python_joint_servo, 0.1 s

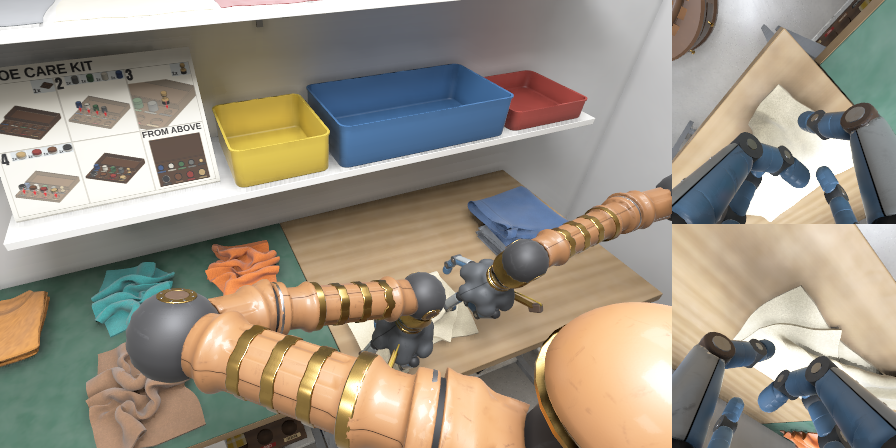R joints 34 74 -107 129 42 -91 8, 565 -34 96, 43 0 -90, 0 100 0, 35, tips 0 -27 179, -21 0 142, 0 27 179, -89 0 179. L joints 53 88 -118 137 53 -72 2, 506 187 72, 24 -1 -97, 0 100 -1, 50, tips 0 35 179, -21 0 142, 0 -34 178, -72 0 179. Torso joints 343. Base. Camera 19 506 920, 72 -27 -64, -35 -94 1
right.servo_j([0.598, 1.296, -1.863, 2.250, 0.734, -1.583, 0.136])
right.gripper.move(0.035)
right.move_thumb(0.000, -0.027, 0.179)
right.move_index(-0.021, 0.000, 0.142)
right.move_middle(0.000, 0.027, 0.179)
right.move_ring(-0.089, 0.000, 0.179)
left.servo_j([0.923, 1.539, -2.060, 2.384, 0.918, -1.260, 0.038])
left.gripper.move(0.050)
left.move_thumb(0.000, 0.035, 0.179)
left.move_index(-0.021, 0.000, 0.142)
left.move_middle(0.000, -0.034, 0.178)
left.move_ring(-0.072, 0.000, 0.179)
torso.move(0.343)
base.move(0.000, 0.000, 0.000)

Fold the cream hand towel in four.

right.move_thumb(0.000, -0.027, 0.180)
right.move_index(-0.020, 0.000, 0.142)
right.move_ring(-0.090, 0.000, 0.179)
left.servo_j([0.924, 1.544, -2.053, 2.386, 0.929, -1.261, 0.035])
left.move_index(-0.020, 0.000, 0.143)
left.move_middle(0.000, -0.035, 0.178)
